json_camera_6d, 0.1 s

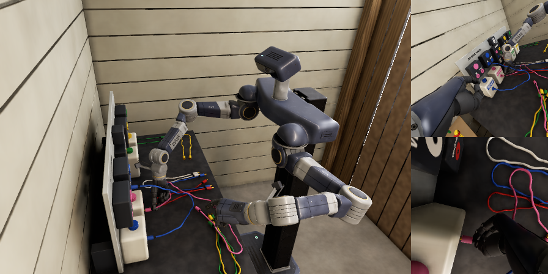R -233 322 1316, -10 91 -40, 11 41 91, 0, tips 13 42 124, 24 54 126, 5 51 125, -10 41 57, -22 42 51. L 55 261 898, -23 67 71, 87 47 -16, 0, tips 32 -78 94, 29 -110 121, 5 -40 64, -10 -38 58, -22 -38 54. Base. Camera 1014, 2 -86 -51
{"right": {"position": [-0.233, 0.322, 1.316], "rotation": [-0.989, -0.052, 0.140, 0.107, 0.409, 0.906], "gripper": 0.000, "thumb": [0.013, 0.042, 0.124], "index": [0.024, 0.054, 0.126], "middle": [0.005, 0.051, 0.125], "ring": [-0.010, 0.041, 0.057], "little": [-0.022, 0.042, 0.051]}, "left": {"position": [0.055, 0.261, 0.898], "rotation": [0.437, -0.581, 0.687, 0.870, 0.465, -0.160], "gripper": 0.000, "thumb": [0.032, -0.078, 0.094], "index": [0.029, -0.110, 0.121], "middle": [0.005, -0.040, 0.064], "ring": [-0.010, -0.038, 0.058], "little": [-0.022, -0.038, 0.054]}, "base": [0.000, 0.000, 0.000]}

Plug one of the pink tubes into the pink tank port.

{"right": {"position": [-0.246, 0.319, 1.313], "rotation": [-0.988, -0.069, 0.141, 0.101, 0.411, 0.906], "gripper": 0.000, "thumb": [0.019, 0.074, 0.107], "index": [0.020, 0.037, 0.118], "middle": [0.005, 0.037, 0.116], "ring": [-0.010, 0.042, 0.056], "little": [-0.022, 0.042, 0.051]}, "left": {"position": [0.054, 0.261, 0.898], "rotation": [0.437, -0.580, 0.687, 0.871, 0.465, -0.161], "gripper": 0.000, "thumb": [0.032, -0.078, 0.094], "index": [0.029, -0.110, 0.121], "middle": [0.005, -0.040, 0.064], "ring": [-0.010, -0.037, 0.059], "little": [-0.022, -0.038, 0.054]}, "base": [0.000, 0.000, 0.000]}
